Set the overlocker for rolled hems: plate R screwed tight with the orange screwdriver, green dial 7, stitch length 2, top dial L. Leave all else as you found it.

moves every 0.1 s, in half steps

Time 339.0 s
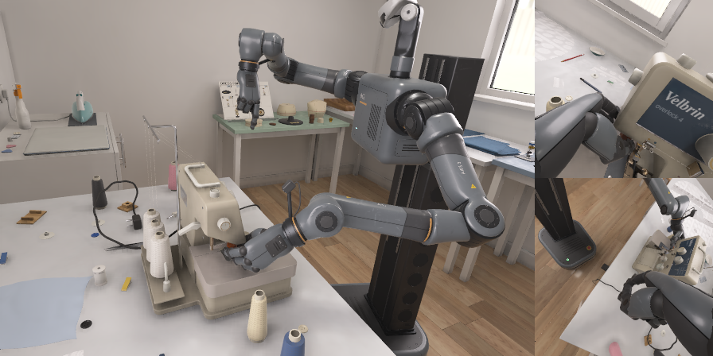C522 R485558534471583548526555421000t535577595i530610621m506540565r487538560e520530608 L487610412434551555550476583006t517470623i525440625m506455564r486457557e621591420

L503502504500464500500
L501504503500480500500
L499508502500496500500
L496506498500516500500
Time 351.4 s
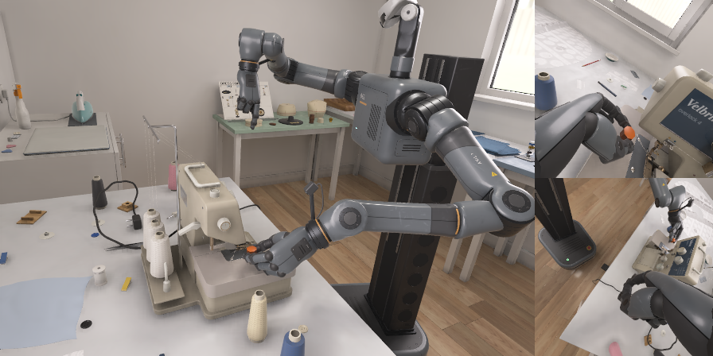C522 R485558534471583548526555421000t535577595i530610621m506540565r487538560e520530608 L498609407430551550545476586006t516470623i525440625m506455564r486457557e633579414

L486500506500494500500
L473500514499490502500
L467500517499486502500
L469502518500486500500
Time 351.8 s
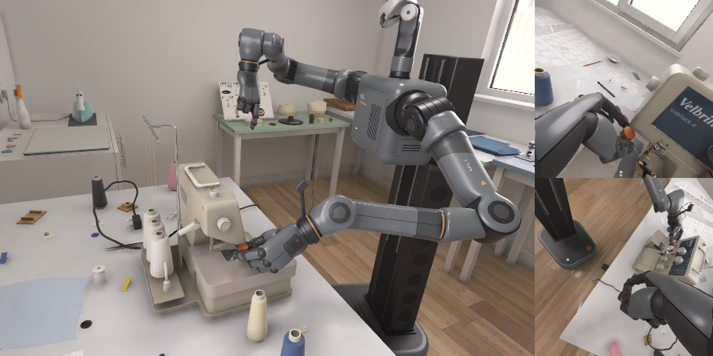C522 R485558534471583548526555421000t535577595i530610621m506540565r487538560e520530608 L493609410426550545538477589006t516470623i525440625m506455564r486457557e629586418

L470500517500490500500
L472502516
L480502513
L489502508
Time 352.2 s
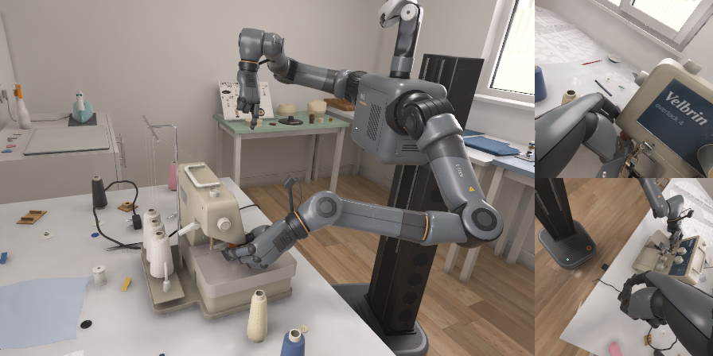C522 R485558534471583548526555421000t535577595i530610621m506540565r487538560e520530608 L488610412425550542536477591006t515470623i525440625m506455564r486457557e623591420

L496504505
L498508504
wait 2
L500502500
hold
